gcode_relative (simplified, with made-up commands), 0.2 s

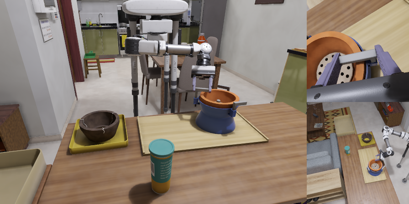R 746 137 188, 69 -24 -68, -34 -94 -2, 62. Camera 1551 -208 533, -89 12 -44, 14 99 0

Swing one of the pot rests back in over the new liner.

G91 G1 X0.0 Y0.0 Z-4.8 A0.0 B0.0 C0.0 S52.1
